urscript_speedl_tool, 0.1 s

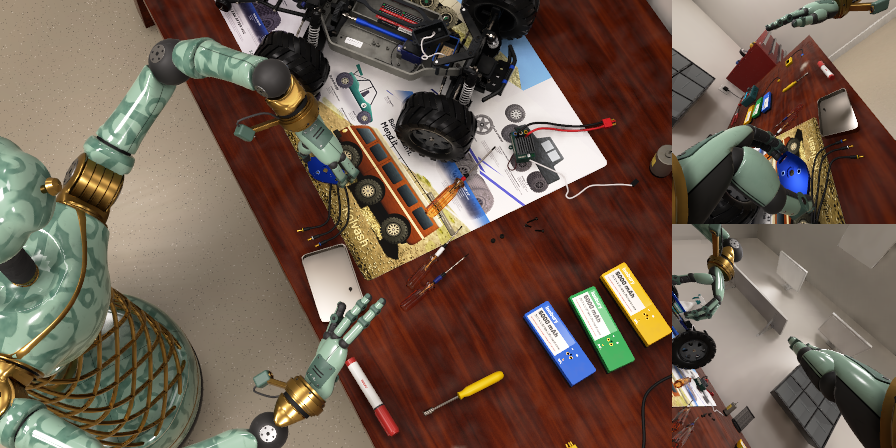R 18 1546 425, 71 45 54, 25 -88 41, 24, tips 46 87 63, 23 120 81, 3 127 89. L -46 1571 699, 0 100 0, -82 0 58, 58, tips 14 -4 104, 18 -75 105, 3 -75 105. Camera 2443, -2 93 36, 100 2 0

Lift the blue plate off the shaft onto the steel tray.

speedl(in_tool([0.000, 0.000, 0.000, 0.00, 0.00, 0.00]), a=5) # right
rq_move(179) # right
set_thumb([0.000, 0.000, 0.000]) # right
set_index([0.000, 0.000, 0.000]) # right
set_middle([0.000, 0.000, 0.000]) # right
speedl(in_tool([0.097, -0.081, 0.001, 0.00, -0.01, 0.70]), a=5) # left
rq_move(120) # left
set_thumb([0.000, 0.000, 0.000]) # left
set_index([0.000, 0.000, 0.000]) # left
set_middle([0.000, 0.000, 0.000]) # left
